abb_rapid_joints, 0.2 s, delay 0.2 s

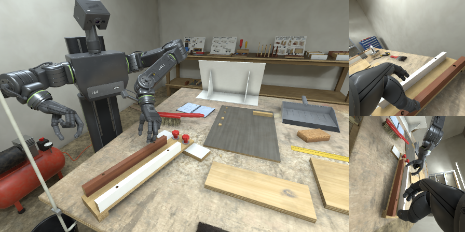R joints 83 73 -71 117 91 -57 -38, 509 -249 181, 44 -14 -89, 30 95 0, 28, tips 12 19 104, 20 60 105, 6 60 105, -8 34 56, -18 33 50. L joints 108 22 -115 99 58 -47 104, 582 -27 122, 7 -35 -93, -100 -2 -6, 59, tips 13 -3 105, 20 -75 106, 6 -75 105, -8 -34 55, -18 -33 51. Torso joints 599. Base. Camera 1089 -268 476, -72 53 -45, 61 79 -3
T_ROB_R: MoveAbsJ [82.7,73.2,-70.8,117.0,91.5,-56.9,-37.7], vmax, fine, tool0;
T_ROB_R: g_MoveTo 28.4;
T_ROB_R: Set_thumb [12.3,18.8,104.3];
T_ROB_R: Set_index [19.9,59.9,105.0];
T_ROB_R: Set_middle [5.6,59.7,105.1];
T_ROB_R: Set_ring [-8.1,33.9,55.7];
T_ROB_R: Set_little [-17.9,32.8,50.3];
T_ROB_L: MoveAbsJ [108.1,21.6,-114.9,98.8,58.3,-47.1,104.0], vmax, fine, tool0;
T_ROB_L: g_MoveTo 59.3;
T_ROB_L: Set_thumb [13.0,-3.4,104.8];
T_ROB_L: Set_index [20.4,-75.4,105.9];
T_ROB_L: Set_middle [5.7,-75.3,105.2];
T_ROB_L: Set_ring [-8.2,-33.7,55.3];
T_ROB_L: Set_little [-18.1,-32.8,50.9];
Set_torso [598.8];
Set_base [0.0,0.0,0.0];

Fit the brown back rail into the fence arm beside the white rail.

T_ROB_R: MoveAbsJ [82.8,73.1,-70.8,117.0,91.5,-57.0,-37.7], vmax, fine, tool0;
T_ROB_R: g_MoveTo 29.0;
T_ROB_R: Set_thumb [12.5,18.6,104.3];
T_ROB_R: Set_index [20.5,60.5,105.6];
T_ROB_R: Set_ring [-8.1,33.8,55.3];
T_ROB_R: Set_little [-17.5,32.9,50.0];
T_ROB_L: MoveAbsJ [115.8,29.7,-121.4,104.9,62.3,-41.1,80.9], vmax, fine, tool0;
T_ROB_L: Set_thumb [13.1,-3.9,104.8];
T_ROB_L: Set_index [20.3,-75.1,105.8];
T_ROB_L: Set_middle [5.7,-75.0,105.2];
T_ROB_L: Set_ring [-8.3,-34.0,55.3];
T_ROB_L: Set_little [-18.0,-32.8,50.4];
